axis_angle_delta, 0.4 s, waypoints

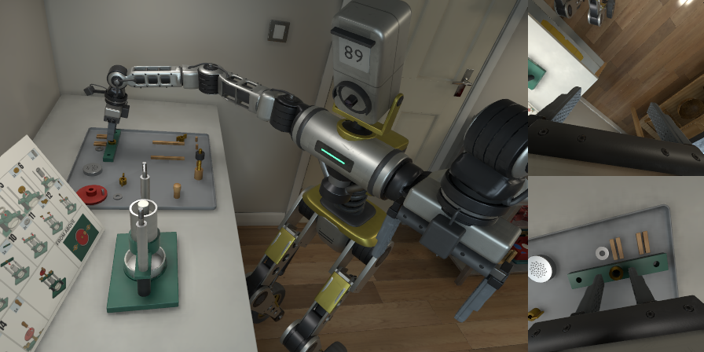R 375 -700 59, 14 -9 -99, -54 -84 0, 42. L 415 342 400, 0 0 -100, 0 100 0, 110. Base. Camera 813 385 739, -62 -53 -57, -72 67 17

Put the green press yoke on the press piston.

right position: 0.0 0.0 -2.3; rotation: 0.06 -0.76 -0.64 0.6
left position: 0.0 0.0 0.0
base: 0.0 0.0 0.0
